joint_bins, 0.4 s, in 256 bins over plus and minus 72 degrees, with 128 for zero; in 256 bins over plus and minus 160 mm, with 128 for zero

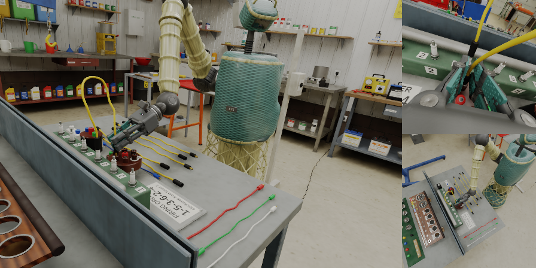R joints 138 4 17 110 -135 -48 145, 889 -165 139, 85 -28 -44, -31 -95 0, 12. Torso joints 533. Base. Camera 1486 366 467, -87 -36 -34, -41 91 11

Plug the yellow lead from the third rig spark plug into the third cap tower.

128 128 128 128 128 128 128 0 128 128 128 128
